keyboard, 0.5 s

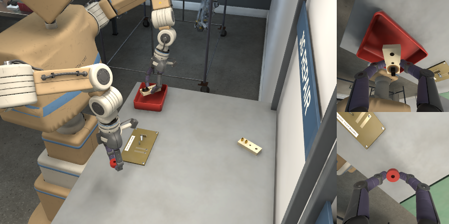R -164 767 682, -1 100 0, 52 0 -86, 23, tips 0 -20 145, 0 20 146. L -75 813 1139, -30 94 -17, 49 0 -87, 27, tips 0 22 145, 0 -22 145. Base. Camera 1699, 0 64 77, 100 0 0

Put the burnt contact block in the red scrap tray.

R> x15 L> d1 f43 w2 x15 thumb 0 6 4 index 0 -9 8
